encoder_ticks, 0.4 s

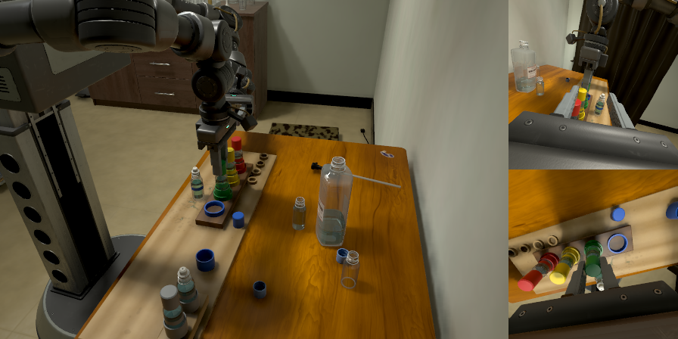R joints 99 5 -114 99 -66 6 3, 484 -49 112, 0 0 -100, 0 -100 0, 25. L joints 54 53 -98 111 12 24 -126, 445 95 159, 17 -99 0, -99 -17 0, 52. Torso joints 704. Base. Camera 794 -728 590, -26 79 -55, 95 31 -2
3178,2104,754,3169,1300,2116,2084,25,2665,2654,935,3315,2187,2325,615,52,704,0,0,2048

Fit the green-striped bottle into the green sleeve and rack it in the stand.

3177,2105,753,3169,1300,2115,2083,41,2665,2653,936,3315,2187,2325,615,52,704,0,0,2048
